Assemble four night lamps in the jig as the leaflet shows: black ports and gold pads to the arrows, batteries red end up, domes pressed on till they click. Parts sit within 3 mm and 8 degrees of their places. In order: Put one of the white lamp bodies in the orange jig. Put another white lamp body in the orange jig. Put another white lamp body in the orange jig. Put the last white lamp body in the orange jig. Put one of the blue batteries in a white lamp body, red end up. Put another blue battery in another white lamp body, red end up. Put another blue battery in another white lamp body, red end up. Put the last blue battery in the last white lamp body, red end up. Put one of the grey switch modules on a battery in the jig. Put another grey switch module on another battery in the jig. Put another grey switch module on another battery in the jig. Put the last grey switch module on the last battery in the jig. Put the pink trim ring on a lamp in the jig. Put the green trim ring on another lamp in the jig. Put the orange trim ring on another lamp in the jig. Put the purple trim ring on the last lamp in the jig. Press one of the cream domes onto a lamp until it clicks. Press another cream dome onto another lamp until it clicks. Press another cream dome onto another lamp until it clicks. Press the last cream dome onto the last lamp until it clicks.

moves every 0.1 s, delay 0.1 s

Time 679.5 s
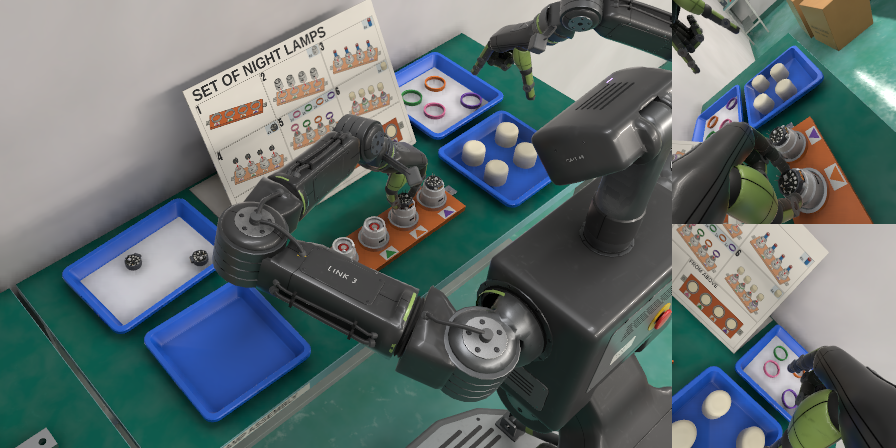C548 R576734550500600500422500562072t515488623i515606624m506543574r490540566l479539560e668709528 L530759500500600500428500431014t515474624i516434625m507455563r490457556l478459551e471701422

Lt500503500i500497500r500501500
L500497499t500505500i500495500
L500490499t500515500i500485500m500501505r500500503l500500503
L498482498500499500500t500512500i500487500m500501506r500501504l500501503
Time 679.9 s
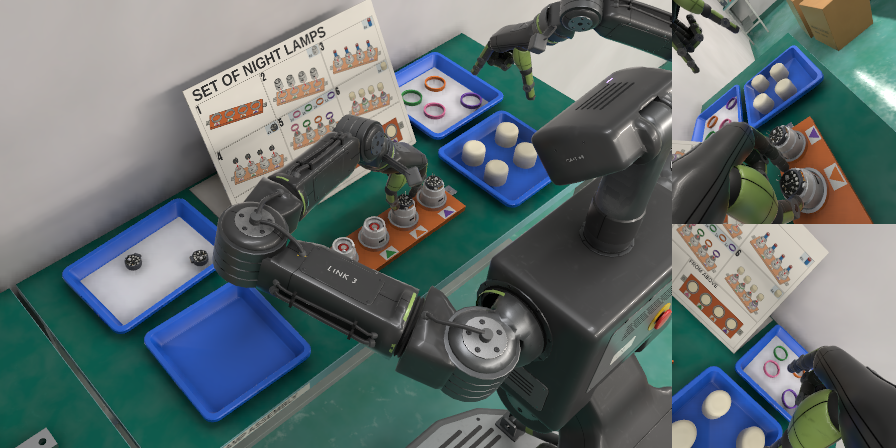C548 R576734550500600500422500562072t515488623i515606624m506543574r490540566l479539560e668709528 L530759500500600500428500431021t515478624i515429625m507455563r490458556l478459551e471700422

L489477495500497500500m500500506r500501507l501502506
L477476492500495500500m499500506e495489481
L464483489500492500500m499500505r500501504l500500503e492492473
L454492487500488500500m500501504r500500502l500500502e490498468
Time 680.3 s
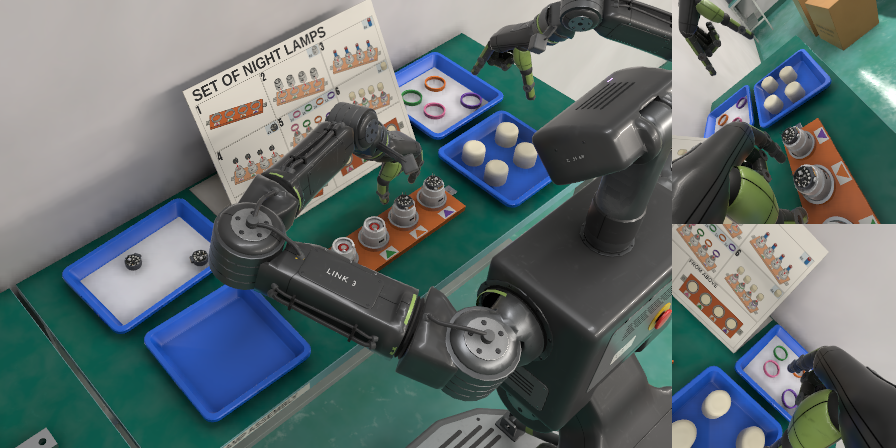C548 R576734550500600500422500562072t515488623i515606624m506543574r490540566l479539560e668709528 L523749498500600500432500427036t515488624i515418625m506456571r490459563l479461557e469697414

L450498486500486500500r500500502e490503466
L450501485500486500500e492504467
L450502485500486500500l501500501e494504469
L450502486500486501500
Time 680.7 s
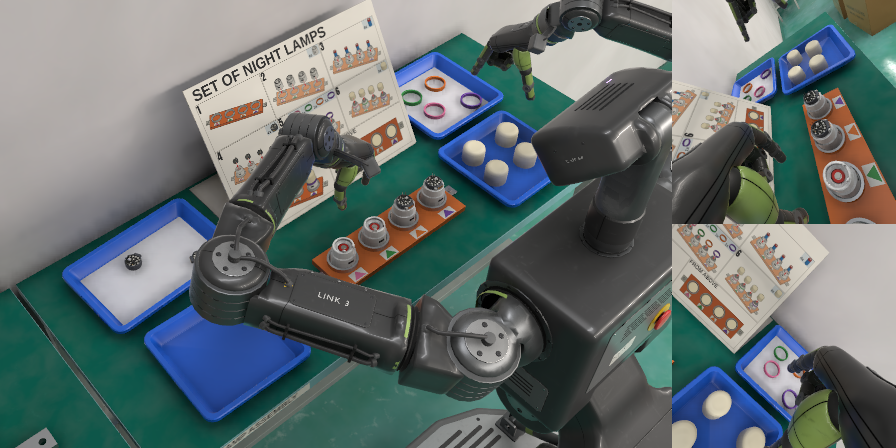C548 R576734550500600500422500562072t515488623i515606624m506543574r490540566l479539560e668709528 L501749493501600500448500415036t515489624i515418625m506457574r490460565l478461559e465698400

L450502486500486501500
L451502485500486500500
L450502485500486500500e499503479
L450502486500486501500
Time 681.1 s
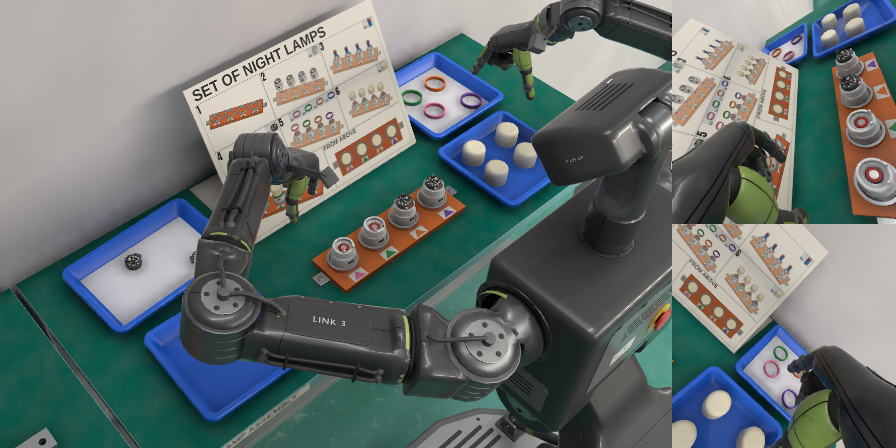C548 R576734550500600500422500562072t515488623i515606624m506543574r490540566l479539560e668709528 L480750487501600500467501406036t515489624i515418625m506457574r490460566l479461559e464701389

L450502486500486501500
L451503485500486500500
L452504486500487500500
L453507486500487501500e500503493
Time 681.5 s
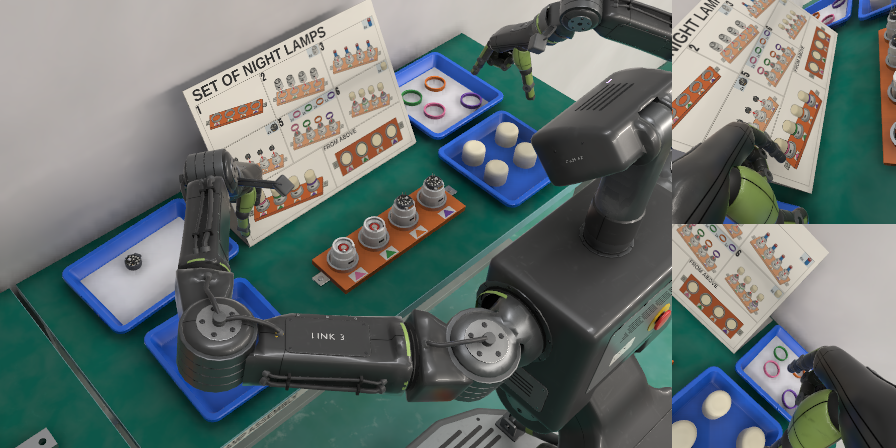C548 R576734550500600500422500562072t515488623i515606624m506543574r490540566l479539560e668709528 L458752481501600501488501401036t515489624i515418625m506457574r490460566l479461559e464704383

L458512488500488501500e500503495
L465516490500491501500
L479517493500495501500
L491514496
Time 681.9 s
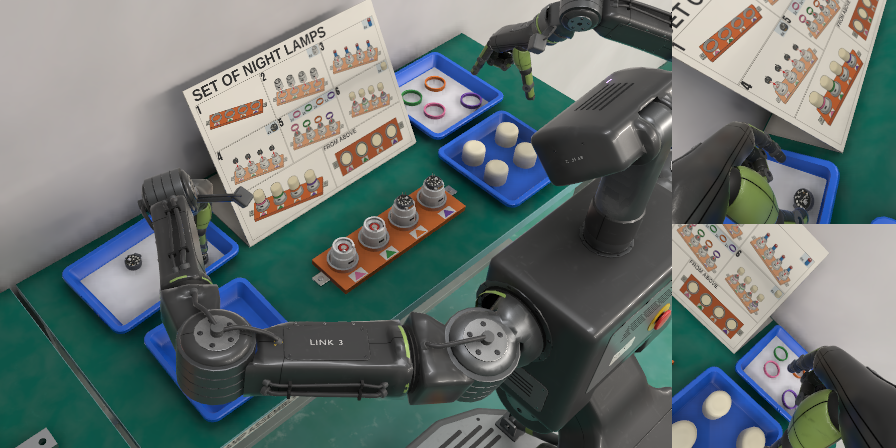C548 R576734550500600500422500562072t515488623i515606624m506543574r490540566l479539560e668709528 L441758477501600500503500400036t515489624i515418625m506457574r490460566l479461559e463706382

L497508498500499500500
hold
hold
hold
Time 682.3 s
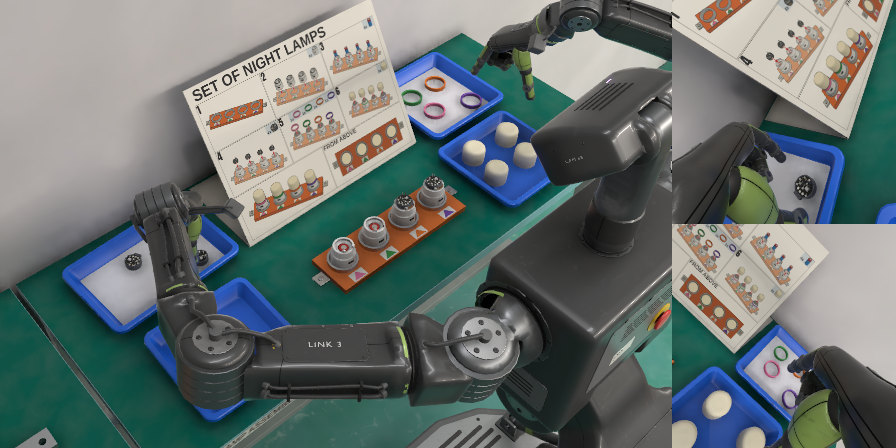C548 R576734550500600500422500562072t515488623i515606624m506543574r490540566l479539560e668709528 L439761476501600500504500400036t515489624i515418625m506457574r490460566l479461559e463707382

hold
L502501500501500501500t500494500i500506500
L502505501t500498500i500502500
L501508500t500493500i500506500m500500498r500500499l500500499
L501510500t500496500i500505500m500500501r500500501l500501500
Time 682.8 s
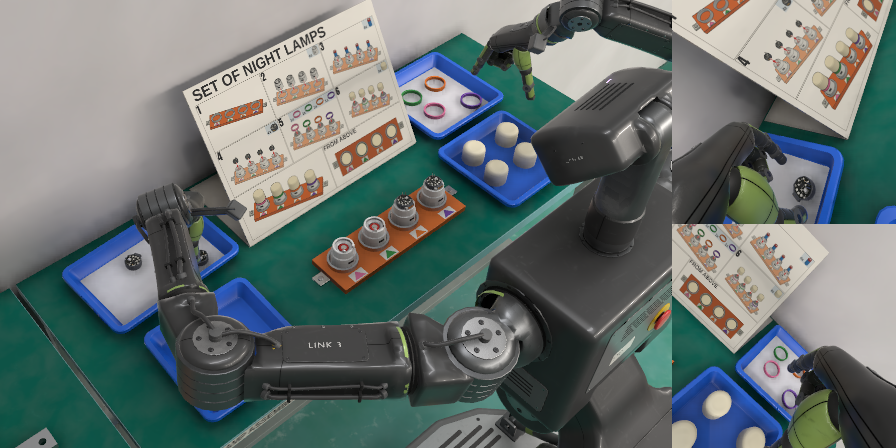C548 R576734550500600500422500562072t515488623i515606624m506543574r490540566l479539560e668709528 L439763477500600501504501400032t515486624i515421625m506457574r490460566l479461559e463708382

L501512500m500500501
L500512499t500497500i500505500r500500501l500500501
L500510499t500497500
L500508499t499500500i500501500
